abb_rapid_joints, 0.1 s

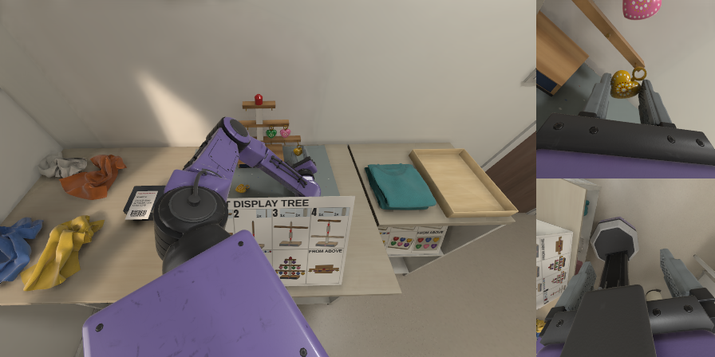R joints 170 35 35 119 -8 -91 72, 385 -177 391, 0 0 -100, 0 -100 0, 94. L joints 70 58 63 90 -45 118 131, 536 520 96, 51 86 -5, 71 -38 60, 41. Torso joints 800. Base. Head 57 52. Camera 91 64 709, 34 52 -78, 84 -54 0
T_ROB_R: MoveAbsJ [169.7,35.0,34.9,118.7,-8.4,-91.4,71.9], vmax, fine, tool0;
T_ROB_R: g_MoveTo 94.0;
T_ROB_L: MoveAbsJ [70.1,57.6,62.8,90.2,-44.8,117.8,131.2], vmax, fine, tool0;
T_ROB_L: g_MoveTo 40.6;
Set_torso [799.7];
Set_base [0.0,0.0,0.0];
Set_head [57.3,51.5];

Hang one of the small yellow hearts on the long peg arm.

T_ROB_L: MoveAbsJ [69.4,57.4,62.0,87.5,-46.6,115.7,133.3], vmax, fine, tool0;
T_ROB_L: g_MoveTo 37.4;
